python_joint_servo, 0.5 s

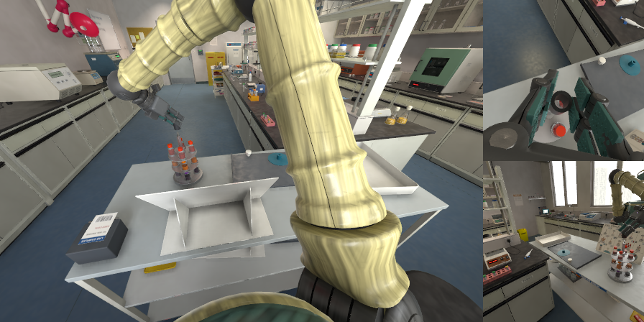R joints 145 11 28 92 -73 -75 -67, 845 -235 335, 29 -62 -72, -90 -43 0, 27. Torso joints 593. Base. Head -37 36. Camera 121 -53 607, 65 -49 -59, -60 -80 0
arm.servo_j([2.531, 0.199, 0.489, 1.601, -1.273, -1.307, -1.164])
arm.gripper.move(0.027)
torso.move(0.593)
base.move(0.000, 0.000, 0.000)
head.move(-0.646, 0.627)

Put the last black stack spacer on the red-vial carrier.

arm.servo_j([2.516, 0.191, 0.488, 1.600, -1.281, -1.293, -1.156])
arm.gripper.move(0.016)
